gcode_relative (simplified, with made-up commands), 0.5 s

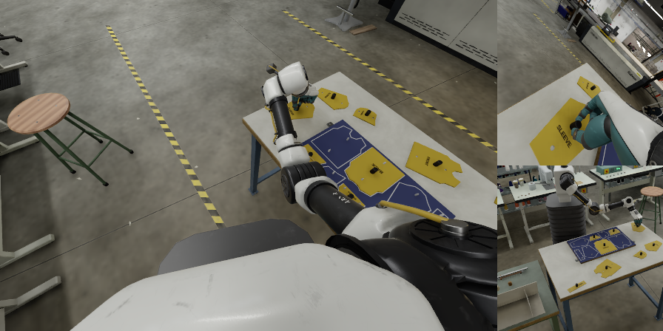R 605 -324 929, 2 -4 -100, 57 -82 4, 4, tips 15 32 124, 16 58 125, 6 45 63, -10 42 57, -22 42 51. Base. Camera 66 -10 1489, 48 -10 -87, -20 -98 0

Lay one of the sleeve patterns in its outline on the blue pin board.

G91 G1 X-0.7 Y-2.3 Z-0.2 A0.3 B0.0 C0.0 S0.0
M100 (base) -36.7 -62.0 -13.2
